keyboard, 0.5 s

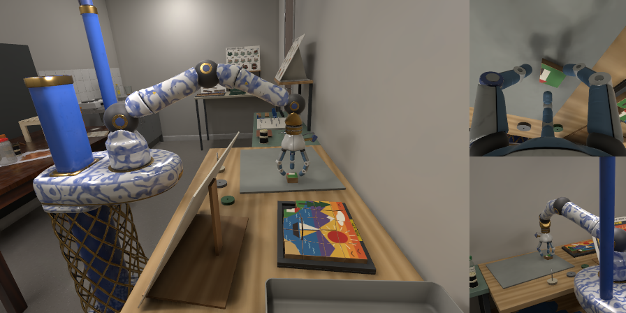R 198 398 874, -1 100 1, -19 0 -98, 58, tips 0 -37 146, 32 18 147, -32 18 147. Base. Camera 448, -2 35 94, 100 6 0

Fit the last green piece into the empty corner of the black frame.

> f14 x19 thumb 0 8 -1 index -10 -6 -2 middle 12 -6 -2
